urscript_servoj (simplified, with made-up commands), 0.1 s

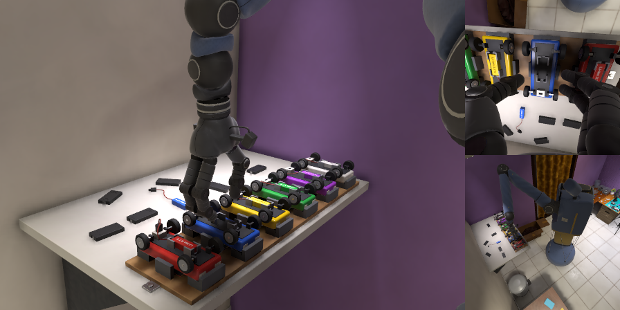R joints 10 126 -30 137 -60 10 77, 350 -613 903, -8 -9 -99, 63 77 -12, 68, tips 0 -46 174, 15 44 175, -15 44 175. Torso joints 587. Base. Camera 356 109 1231, -4 -95 -31, -100 3 3
servoj([0.1678, 2.1946, -0.5270, 2.3941, -1.0398, 0.1808, 1.3359])
rq_move(142)
set_thumb([0.000, -0.046, 0.174])
set_index([0.015, 0.044, 0.175])
set_middle([-0.015, 0.044, 0.175])
set_torso([0.587])
set_base([0.000, 0.000, 0.0000])

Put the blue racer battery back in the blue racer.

servoj([0.1832, 2.1986, -0.5398, 2.3731, -1.0340, 0.2016, 1.3100])
rq_move(155)
set_thumb([0.000, -0.041, 0.167])
set_index([0.015, 0.036, 0.162])
set_middle([-0.015, 0.036, 0.162])
set_base([0.000, 0.000, 0.0001])
